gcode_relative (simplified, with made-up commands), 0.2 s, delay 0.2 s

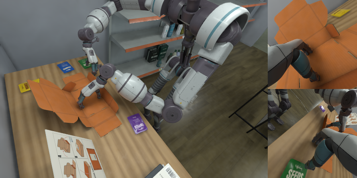R 537 -349 821, 22 -12 -97, -3 99 -13, 94, tips 21 1 153, 30 115 155, 6 116 155. L 645 -73 802, 1 1 -100, -99 -11 -1, 99, tips 21 2 153, 30 -118 154, 6 -118 154. Base. Camera 804 499 1562, -46 -51 -73, -83 54 14

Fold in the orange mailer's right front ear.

T1 G91 G1 X26.4 Y9.1 Z3.8 A2.5 B2.8 C-0.3 S94.2
T2 G91 G1 X0.0 Y0.0 Z0.0 A0.0 B0.0 C0.0 S96.2
